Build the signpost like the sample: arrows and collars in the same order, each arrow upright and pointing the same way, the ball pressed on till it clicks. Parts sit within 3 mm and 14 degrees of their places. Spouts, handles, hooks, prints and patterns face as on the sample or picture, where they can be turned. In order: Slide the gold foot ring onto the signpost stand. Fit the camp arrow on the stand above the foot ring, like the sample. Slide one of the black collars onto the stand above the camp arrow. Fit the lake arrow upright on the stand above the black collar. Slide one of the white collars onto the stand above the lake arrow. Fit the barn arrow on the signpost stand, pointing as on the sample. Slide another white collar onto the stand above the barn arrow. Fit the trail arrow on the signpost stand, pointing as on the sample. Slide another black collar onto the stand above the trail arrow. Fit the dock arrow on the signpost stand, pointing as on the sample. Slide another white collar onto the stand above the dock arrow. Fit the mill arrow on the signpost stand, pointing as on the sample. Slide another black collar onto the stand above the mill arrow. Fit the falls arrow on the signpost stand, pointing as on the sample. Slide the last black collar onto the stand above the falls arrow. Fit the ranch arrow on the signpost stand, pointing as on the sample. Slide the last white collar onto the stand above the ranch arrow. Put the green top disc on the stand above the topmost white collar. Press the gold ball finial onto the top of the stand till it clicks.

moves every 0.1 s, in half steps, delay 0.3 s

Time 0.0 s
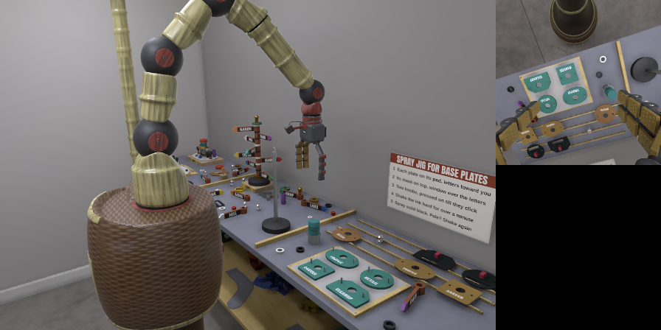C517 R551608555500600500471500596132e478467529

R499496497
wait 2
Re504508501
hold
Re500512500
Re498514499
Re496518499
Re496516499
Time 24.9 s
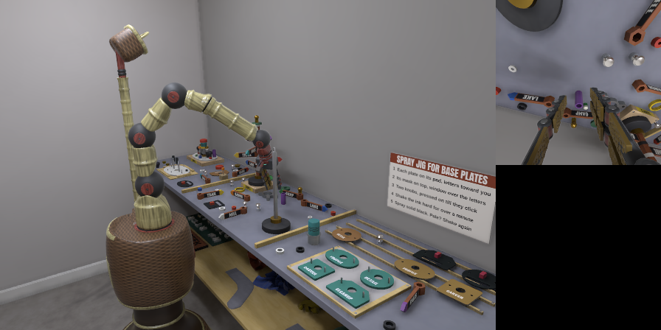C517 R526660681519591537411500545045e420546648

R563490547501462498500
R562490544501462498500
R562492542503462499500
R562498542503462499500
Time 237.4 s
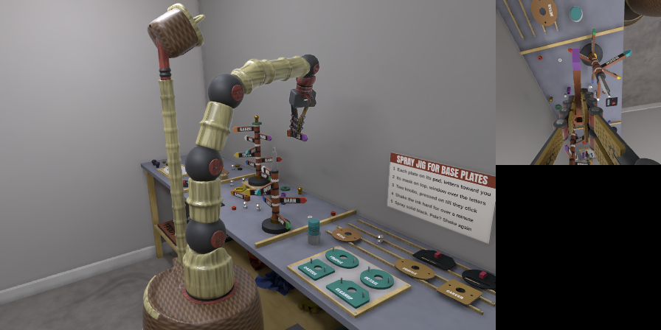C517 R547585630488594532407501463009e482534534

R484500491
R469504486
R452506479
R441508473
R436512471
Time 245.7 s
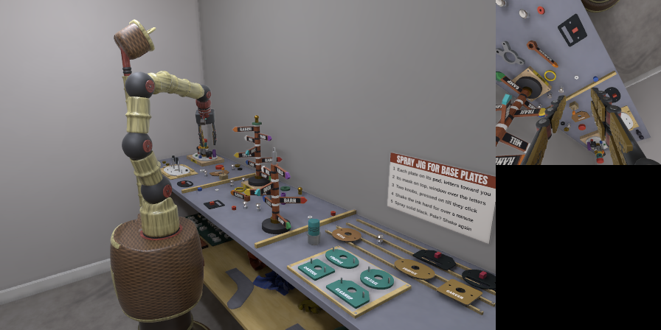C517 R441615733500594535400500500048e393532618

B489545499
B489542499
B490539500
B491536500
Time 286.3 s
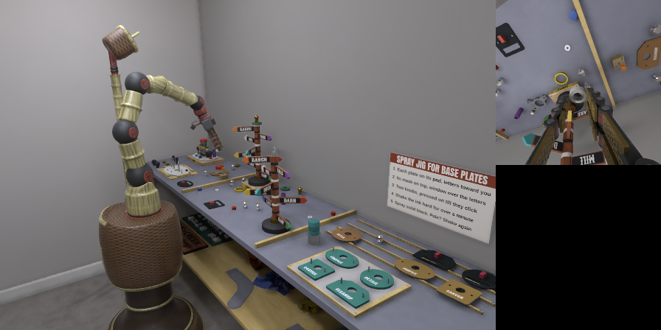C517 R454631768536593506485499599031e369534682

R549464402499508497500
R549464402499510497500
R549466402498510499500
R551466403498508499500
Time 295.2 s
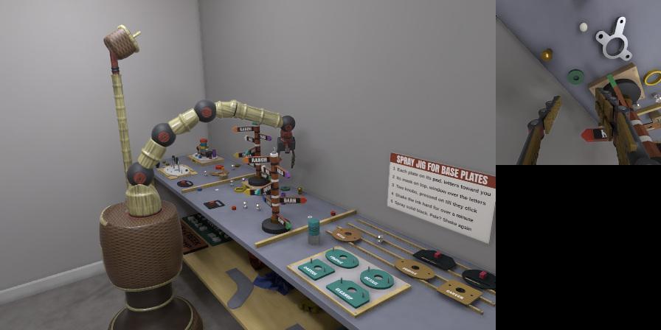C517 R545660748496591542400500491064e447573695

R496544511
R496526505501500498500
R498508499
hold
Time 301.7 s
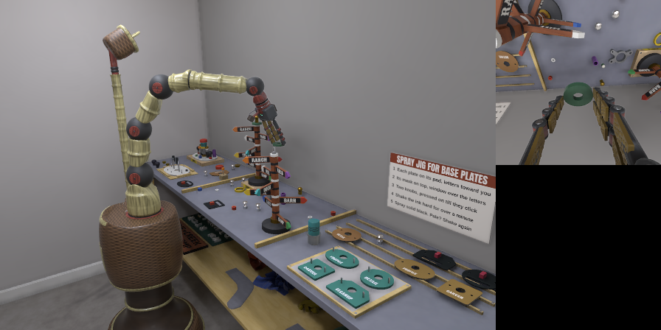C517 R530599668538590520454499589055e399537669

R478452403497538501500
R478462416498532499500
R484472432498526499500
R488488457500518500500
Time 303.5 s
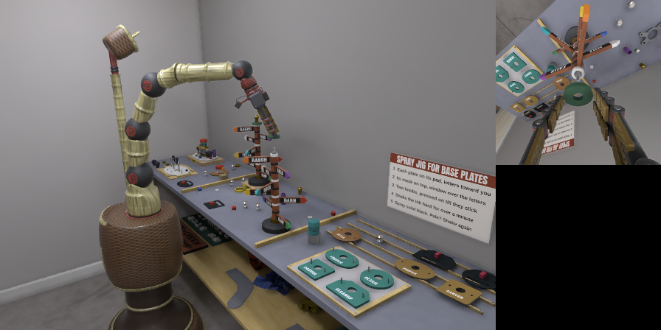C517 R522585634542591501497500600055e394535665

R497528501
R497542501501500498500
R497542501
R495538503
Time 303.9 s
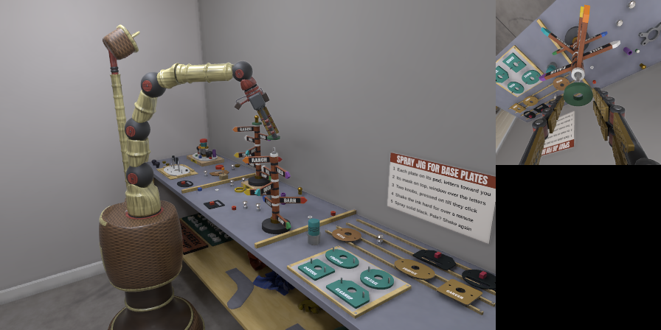C517 R522589634542591501497500600055e394535665

R497526503
R497522503
R497522501
R497520501
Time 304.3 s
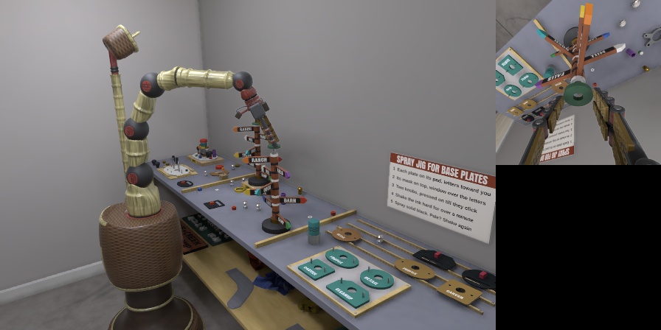C517 R522597634543590501498500600055e393535666

R496516501500500500514
hold
hold
R497496501
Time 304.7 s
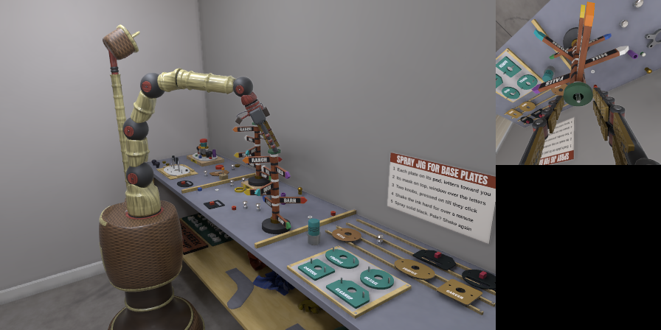C517 R522602634543590501497500600055e393535666

hold
hold
hold
hold
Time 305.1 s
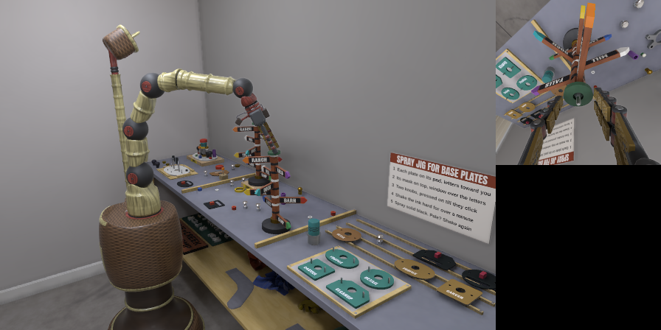C517 R522602634543590501497500600066e393535666

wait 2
R491480501
R486460504
R479434512500498500500
R480426525499496502500
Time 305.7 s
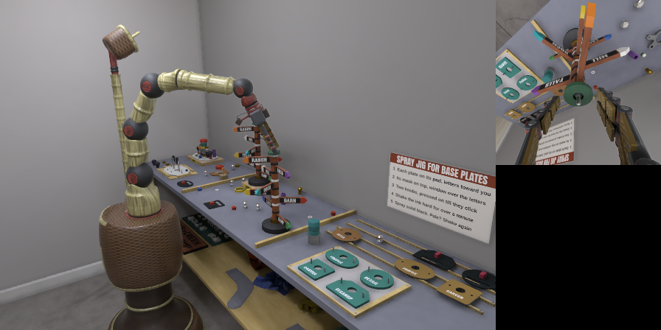C517 R522602634542591501497500600069e393535666

R493448544499492504500
R507486563501488504472
R526524579501484504500
R534548586500484506500
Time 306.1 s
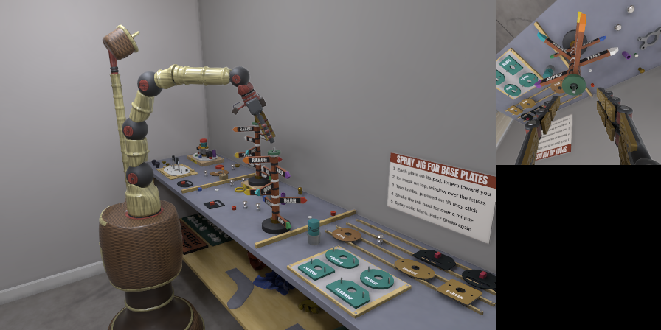C517 R519589639542591502494500600069e391534667

R535560589500484506500
R535558589499482504500
R535556590499482504500
R535556590501482504500
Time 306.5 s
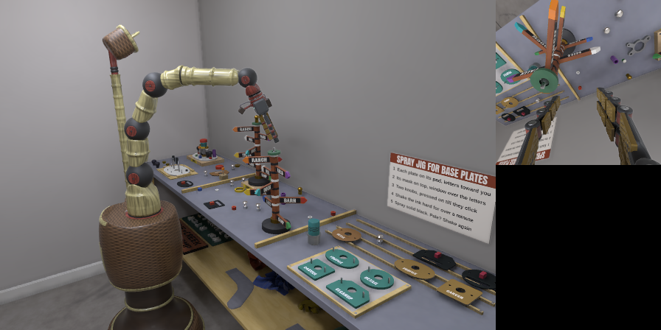C517 R526598657537593506483500599065e398536670

R535558589501484504500
R535560589499484504500
R535558589499482504500
R535558589499482504500
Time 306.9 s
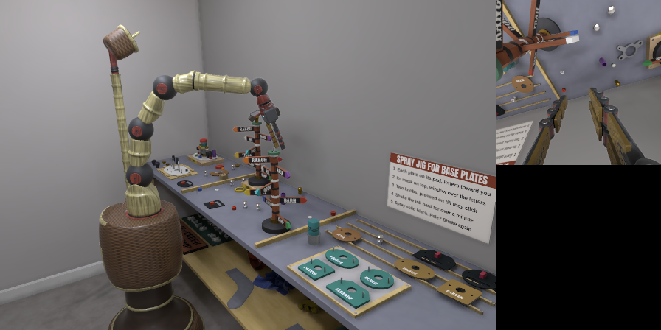C517 R533609673533594509472500596041e405539672

R538558587499482504500
R537558589499484504500
R535558589499484504500
R536558587499484504500
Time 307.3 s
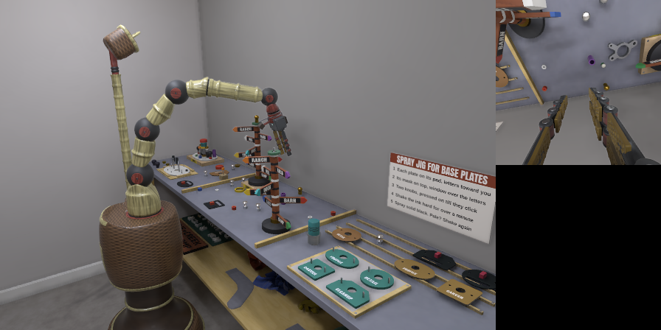C517 R543624694527596511459501591041e420546679

R536556587499482504500
R536558587499482504500
R535564582499484504500
R533570575499486504500
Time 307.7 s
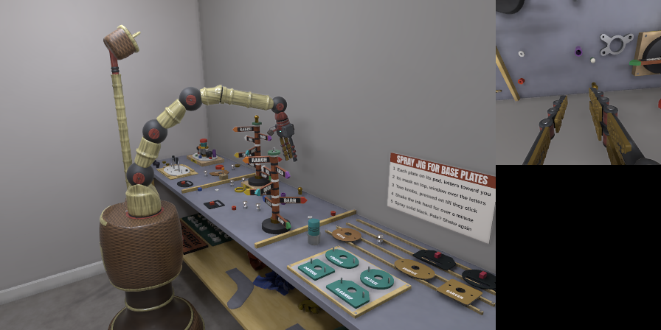C517 R551637713521597513448500586041e433556687

R527582561499488502500
R521590546500492500500
R515584526
R508570513501498498500
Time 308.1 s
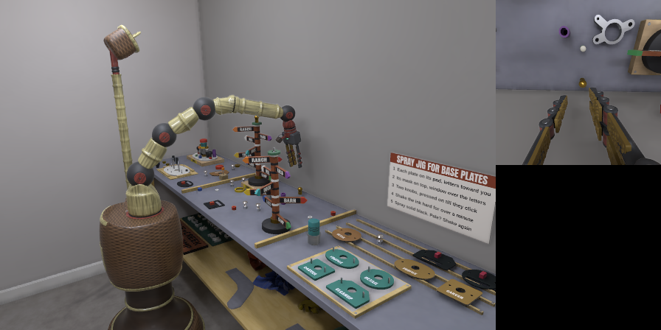C517 R559653730516598513439500579041e446570696

R503548503
R500528500
R499510497
hold
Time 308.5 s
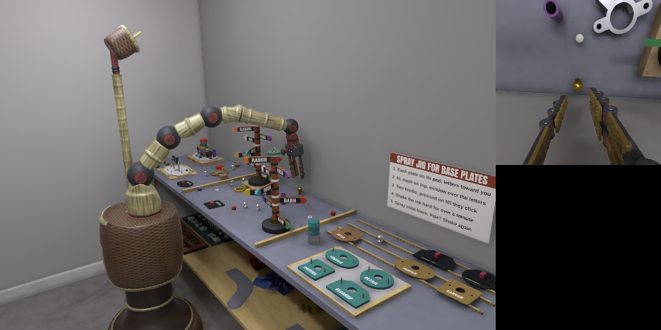C517 R561669734516598513438500578041e450578699

hold
hold
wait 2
R500496494
hold
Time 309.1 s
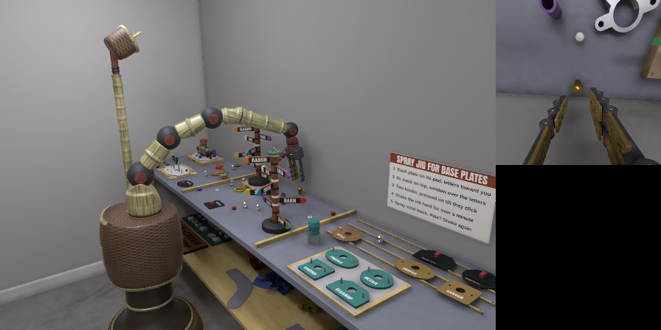C517 R561671734517598513438500578041e451578699

hold
hold
R498508499
R500522500
R502542501
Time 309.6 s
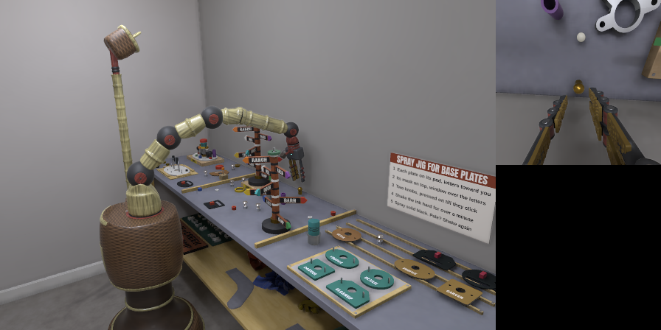C517 R562671734517598513438500578041e451578699

R501550503
R501548503
R502534501
R500522500
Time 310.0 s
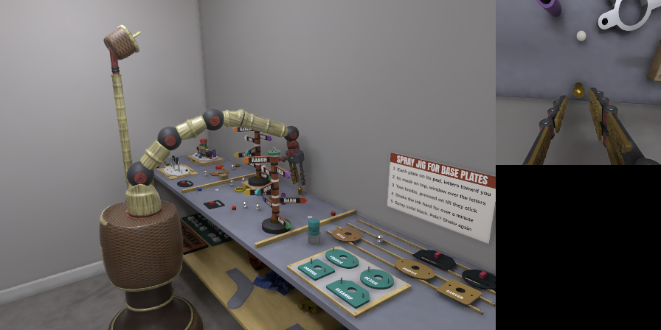C517 R562679735516598513438500578041e453582699

R498512499
hold
R499498497
R499496497500500500472
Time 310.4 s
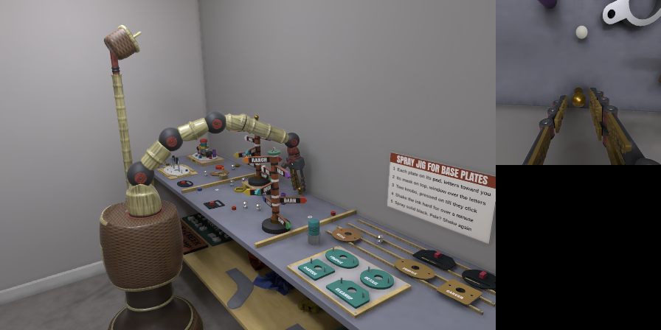C517 R563685735517598513438500578041e454585700

hold
hold
hold
hold
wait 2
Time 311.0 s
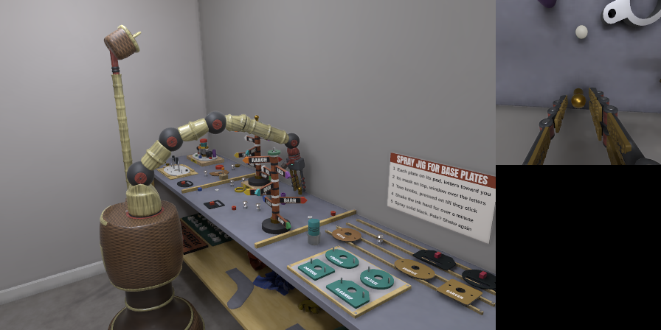C517 R563685735517598513438500578041e454585700

hold
hold
hold
hold
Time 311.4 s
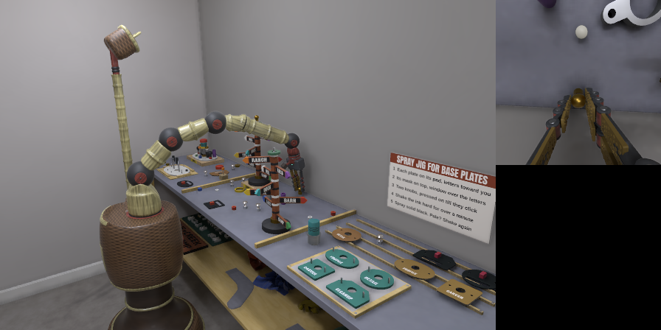C517 R563685735517598513438500578026e454585700

hold
R497480497
R495460494
R491426489
R486404483502502501500
R484392472502506501500
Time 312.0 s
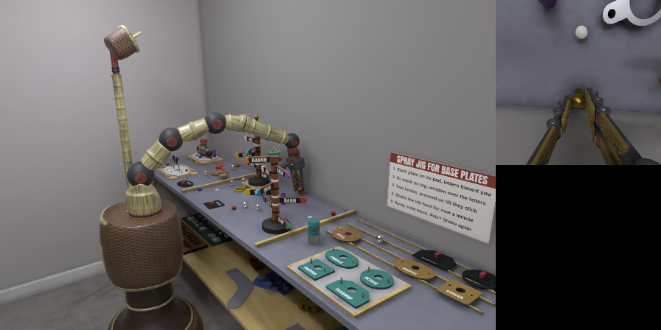C517 R563685735516598513438500578026e454584700

R479394460499508502500
R474402448499512502500
R473410439500516500500
R471418426500520500500
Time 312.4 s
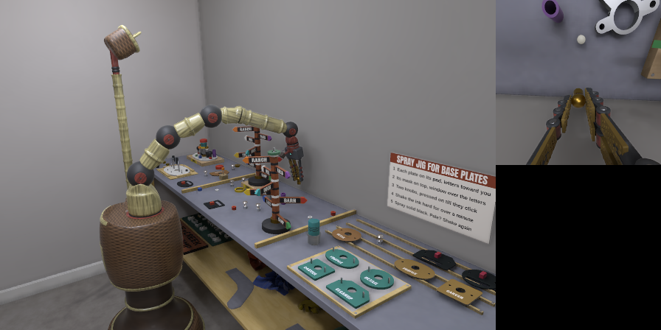C517 R561667732517598513439500579026e449575697

R466426416499522502500
R465434411499522502500
R465440410499524502500
R464440409497526501500
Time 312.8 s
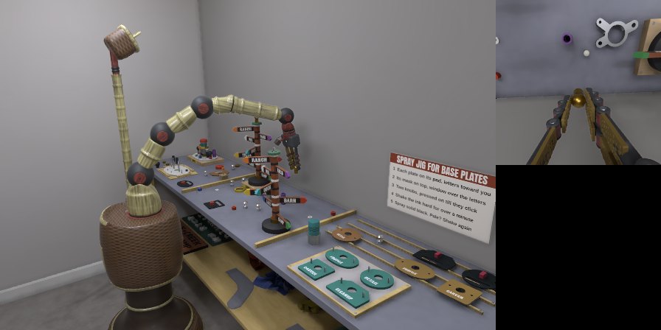C517 R555648719519598512449500586026e440563691

R463438411497526501500
R464434413500526500500
R466432414500526500500
R467428416499528502500
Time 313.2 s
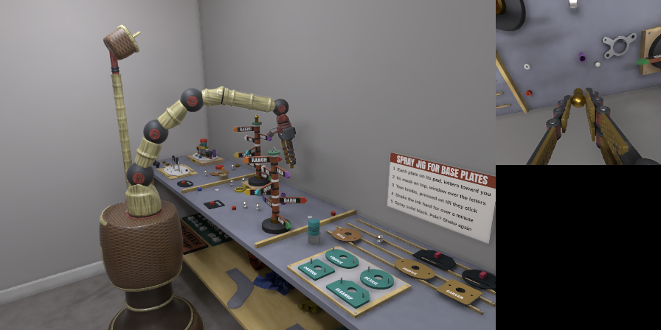C517 R547634698520598507467500594026e428551681

R466426420499530502500
R468422423497530501500
R468420423498528499500
R468424421500524500500
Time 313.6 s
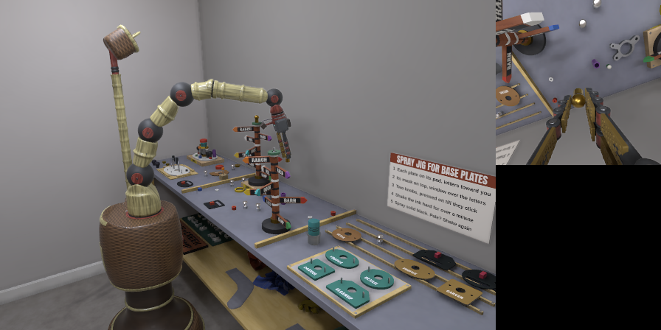C517 R540620681521598504486499599026e419545676

R467428418499522502500
R467432416497520501500
R468434415498518499500
R466436414500516500500
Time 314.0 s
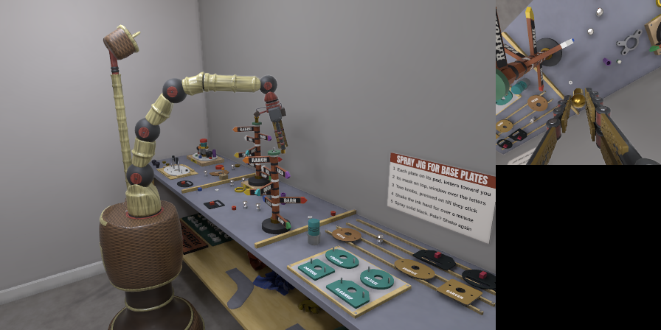C517 R533604664521598500505499600026e413541671

R467440416499514502500
R473448426497512501500
R478462443498508499500
R484480464498506499500
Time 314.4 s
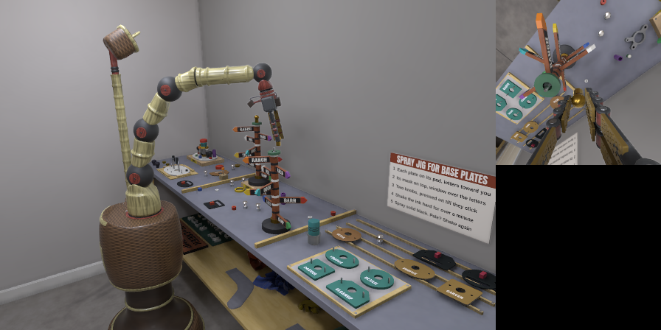C517 R526591646521598497518499598026e410540666

R489496482
R493502496
hold
R497496501
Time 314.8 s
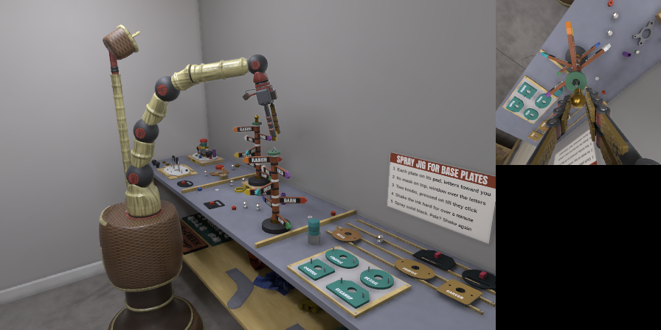C517 R522585634521598495524500597026e409539663

hold
hold
hold
R496496505
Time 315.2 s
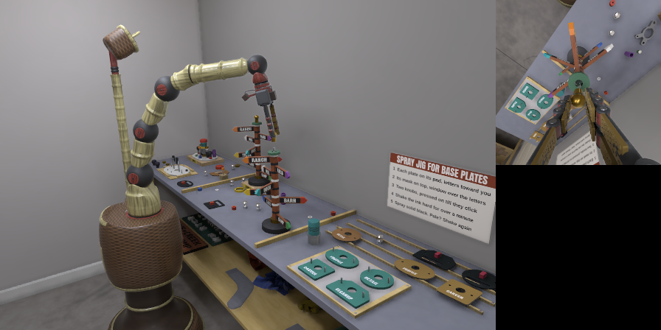C517 R522585634520598495524500597026e409539663

R496496507
hold
hold
hold
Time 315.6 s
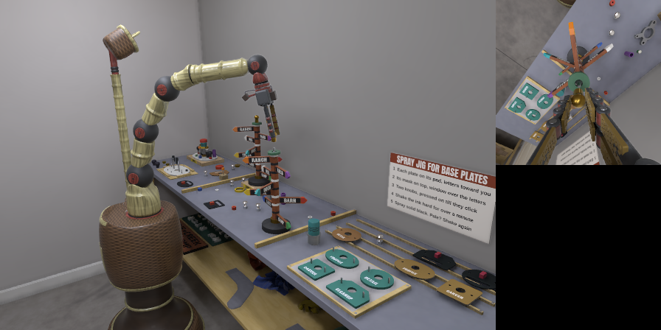C517 R522586634520598495524500597026e409539664

R496510501
R497524503
R497528503
R497524503
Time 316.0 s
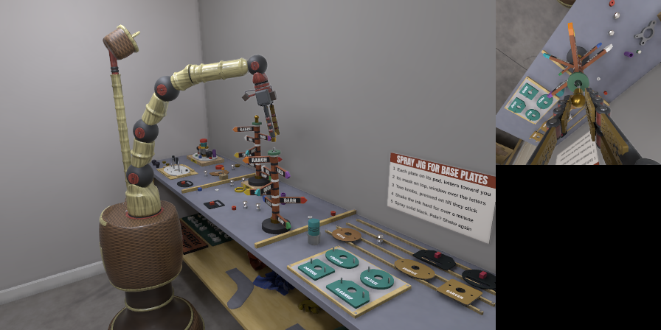C517 R522587634520598495524500597026e408539664

R497522501
R496518501
R497516501
R497512501
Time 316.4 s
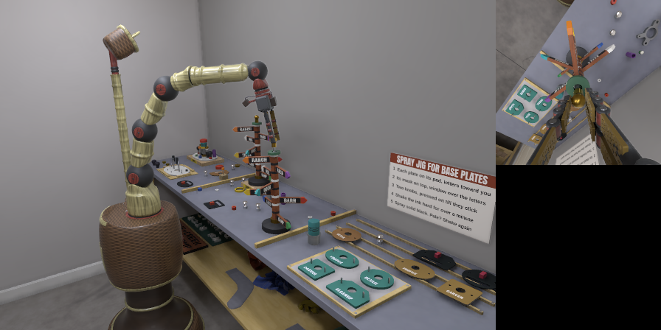C517 R522592635520598495524500597026e408539664

hold
hold
hold
R497506501
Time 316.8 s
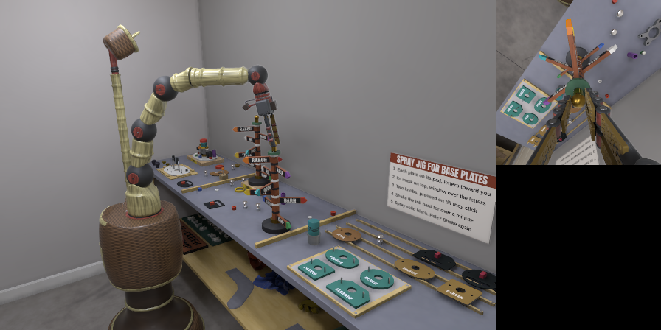C517 R522596635521598495524500597026e407539664

R497512501
R497516501
R499520502
R497520501
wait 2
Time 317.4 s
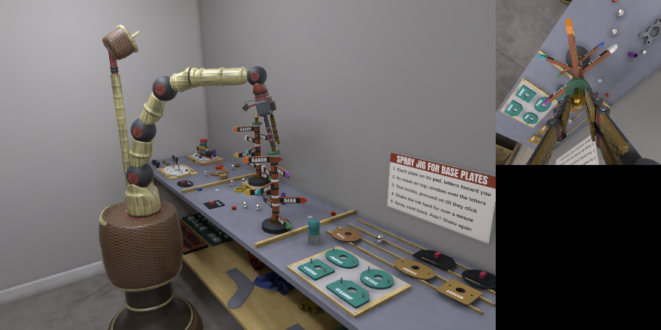C517 R522596635522598495524500597026e407539664

R497512501
R497502501
R496496501
R495492503
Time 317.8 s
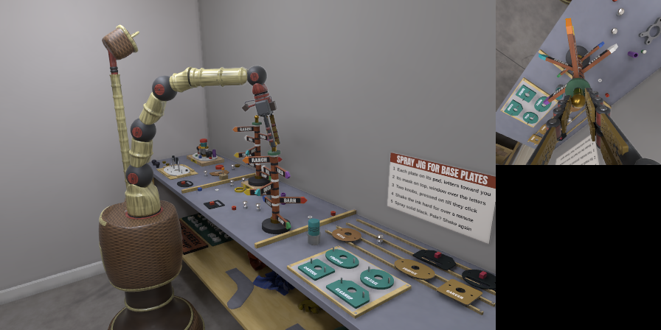C517 R522596635522597495524500597025e407539664

R495490503
hold
hold
R495490503500500500519
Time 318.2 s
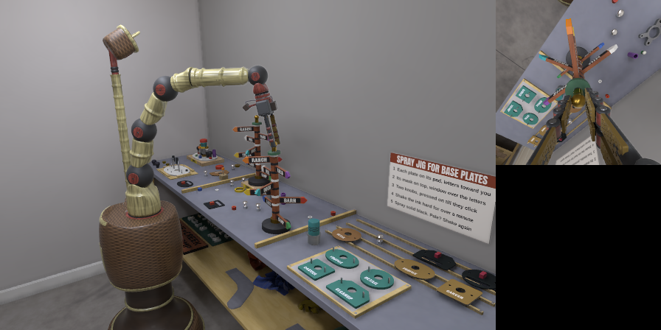C517 R522596635520598495524500597025e407539664

hold
hold
hold
hold
hold
